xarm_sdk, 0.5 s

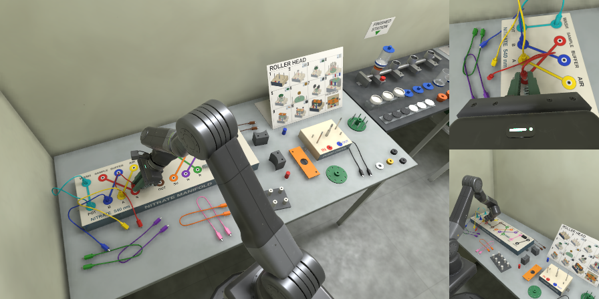R 634 175 93, 15 65 -75, 97 -22 0, 14. Base. Camera 58 265 1009, 45 -40 -80, -61 -79 5
arm.set_servo_cartesian([634.4, 175.4, 92.8, -179.8, -41.8, 76.9])
arm.set_gripper_position(110)
base.move(0.0, 0.0, 0.0)

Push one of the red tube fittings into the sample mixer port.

arm.set_servo_cartesian([634.2, 175.7, 92.9, -179.8, -41.8, 76.9])
arm.set_gripper_position(2)
